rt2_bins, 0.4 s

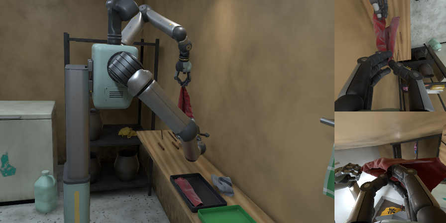R 516 169 265, 9 92 39, -8 40 -91, 0, tips 0 -5 146, 23 -5 144, 0 11 149, -23 -3 145. L 482 233 474, 12 32 -94, -94 34 -1, 0, tips 0 4 142, 23 -5 145, 0 -11 147, -23 -5 145. Base. Camera -110 -1334 691, 30 93 -23, 95 -29 6

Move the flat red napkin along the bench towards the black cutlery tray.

0 128 103 133 107 150 141 255 128 128 128 128 128 128 128 128 128 128 128 128 130 128 119 115 131 128 255 128 128 128 128 128 128 128 128 128 128 128 128 128 128 128
